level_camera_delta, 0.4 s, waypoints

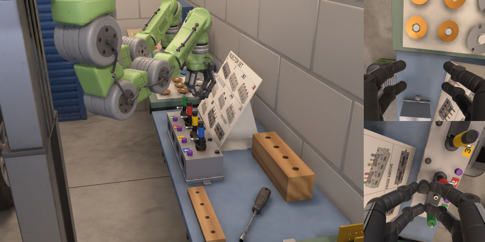R 55 479 1315, 0 100 -1, -89 0 -46, 13, tips 19 -15 146, 18 14 146, -18 7 144, -18 -7 144. L -51 484 1682, 0 100 0, 96 0 27, 55, tips 18 36 147, 18 -36 146, -18 -36 147, -18 37 146. Base. Camera 682, -1 41 91, 100 2 0

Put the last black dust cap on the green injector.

R447499578501503501487t500506498i500490497m500497499r500502499 L500500500500500500499t500500499i500500500m500500500r500500500
